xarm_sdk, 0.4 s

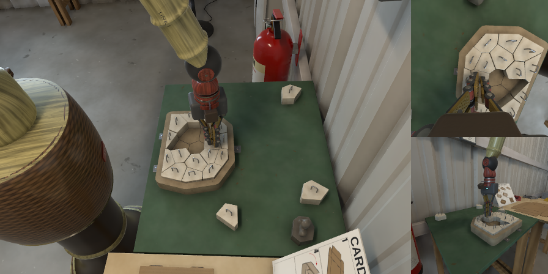R 515 -39 65, -1 0 -100, -100 5 1, 3. Base. Camera 436 -567 780, 7 60 -80, 97 -23 -9
arm.set_servo_cartesian([515.0, -38.5, 64.6, 179.6, -0.1, -92.6])
arm.set_gripper_position(18)
base.move(0.0, 0.0, 0.0)

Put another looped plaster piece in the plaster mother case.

arm.set_servo_cartesian([514.2, -38.4, 63.1, 179.8, -0.2, -92.6])
arm.set_gripper_position(96)
